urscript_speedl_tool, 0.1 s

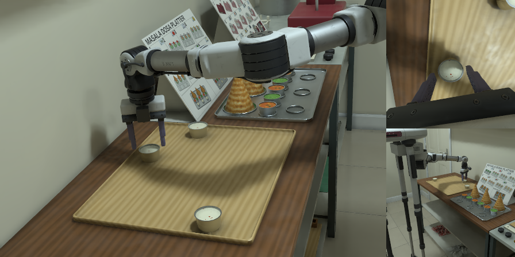R -173 575 1218, 0 100 0, 100 0 6, 66. Base. Camera 631, -4 41 91, 100 10 0

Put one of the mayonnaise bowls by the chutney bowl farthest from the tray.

speedl(in_tool([0.000, 0.001, 0.062, 0.00, 0.00, 0.00]), a=5)
rq_move(110)
set_base([0.000, 0.000, 0.00])
